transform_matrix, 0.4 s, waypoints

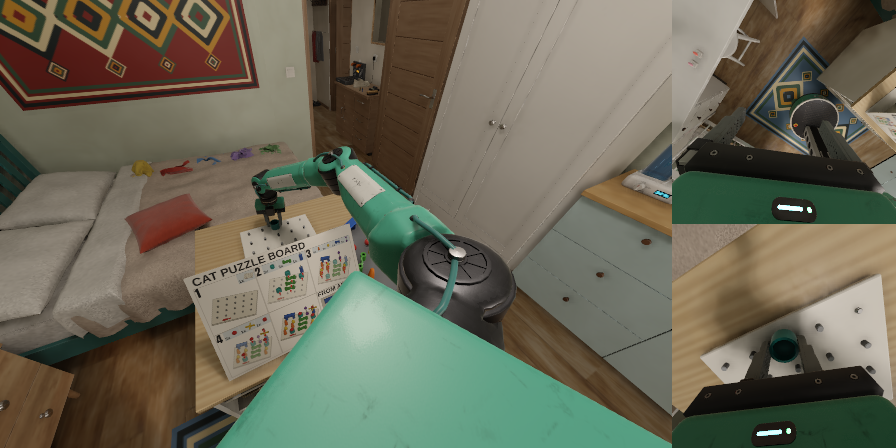R 721 -497 41, 1 0 -100, -71 -70 -1, 39. L 517 462 447, 0 0 -100, 0 -100 0, 110. Base. Head -55 43. Camera 101 -67 697, 42 -60 -68, -82 -57 0
right matrix: 0.702 -0.712 0.010 0.721 -0.712 -0.702 0.004 -0.497 0.004 -0.010 -1.000 0.041; gripper: 0.039
left matrix: 1.000 0.000 -0.001 0.517 0.000 -1.000 -0.002 0.462 -0.001 0.002 -1.000 0.447; gripper: 0.110
base: 0.000 0.000 0.000
head: -0.961 0.751

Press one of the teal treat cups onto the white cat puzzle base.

right matrix: 0.703 -0.711 0.007 0.720 -0.711 -0.703 0.006 -0.496 0.001 -0.009 -1.000 0.025; gripper: 0.029
left matrix: 1.000 0.000 -0.001 0.518 0.000 -1.000 -0.001 0.462 -0.001 0.001 -1.000 0.447
